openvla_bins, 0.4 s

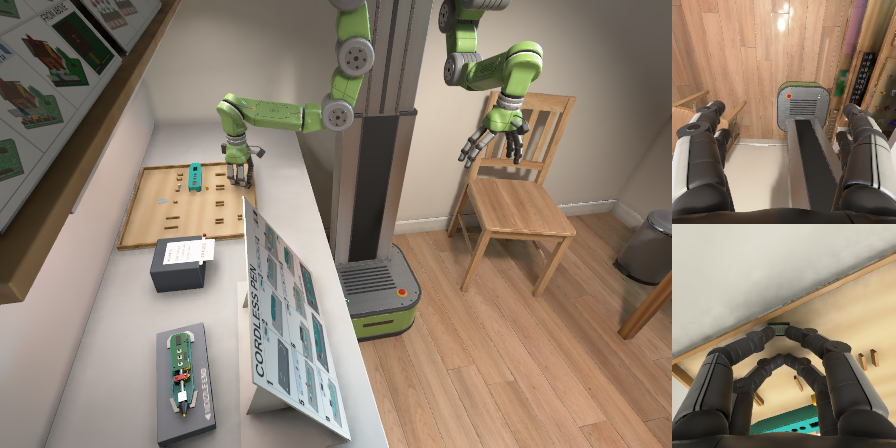R -318 -141 1273, -5 78 63, -19 61 -77, 10, tips 19 -17 147, 18 9 147, -18 6 147, -18 -6 147. L 424 -180 1041, -5 77 63, -97 10 -20, 126, tips 18 74 147, 18 -74 147, -18 -74 147, -18 74 147. Base. Camera 734, 5 -77 -63

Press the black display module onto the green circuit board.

129 113 116 128 128 128 1 128 128 128 128 128 128 128 128 128 128 128 128 128 128 128 128 128 128 255 128 128 128 128 128 128 128 128 128 128 128 128 128 128 128
